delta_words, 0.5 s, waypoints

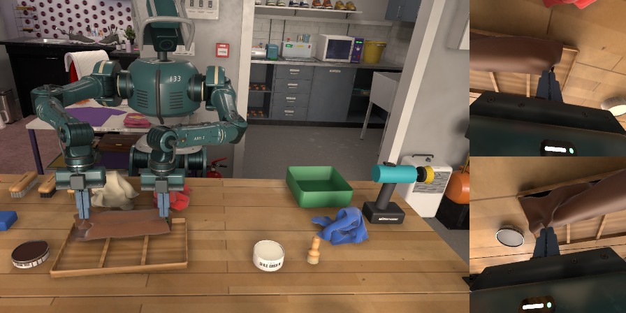R -366 515 700, 4 97 -23, 98 0 20, 2. L -166 528 742, 1 99 -10, 100 0 8, 2. Base. Camera 604, 2 43 90, 100 -6 0

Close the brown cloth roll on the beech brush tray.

R down 14 near 20 tipnear 2 close 2 L right 2 down 12 near 21 ccw 1 close 2 B500500500
